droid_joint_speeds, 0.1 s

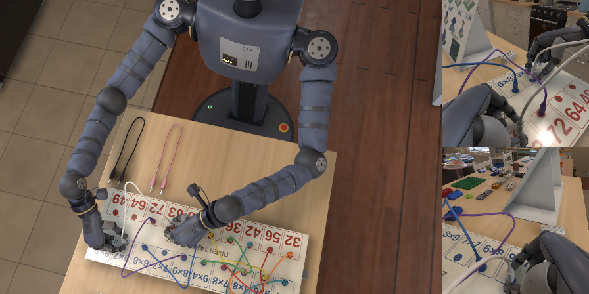R joints 67 22 -33 51 71 -68 12, 742 -158 60, -9 58 -81, 99 16 0, 8, tips 14 31 125, 16 63 126, 7 45 64, -10 42 57, -22 41 52. L joints 64 15 -48 74 66 -64 35, 654 -39 61, -18 -56 -81, -95 31 0, 8, tips 15 -30 124, 15 -63 125, 7 -43 73, -10 -41 66, -22 -39 59. Torso joints 645. Base. Camera 842 189 1291, -35 -13 -93, -31 95 -1

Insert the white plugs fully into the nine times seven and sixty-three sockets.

[0.00, 0.00, 0.00, 0.00, 0.00, 0.00, 0.00, 0.91, 0.000, 0.000, 0.000, 0.000, 0.000, 0.000, 0.000, 0.000, -0.012, 0.001, -0.017, 0.043, -0.008, 0.014, 0.000, 0.00, 0.00, 0.00, 0.00, 0.00, 0.00, 0.00, 0.93, 0.000, 0.000, 0.000, 0.003, 0.012, 0.001, 0.000, 0.000, 0.000, 0.000, 0.000, 0.000, 0.000, 0.000, 0.000, 0.000, 0.000, 0.000, 0.00]
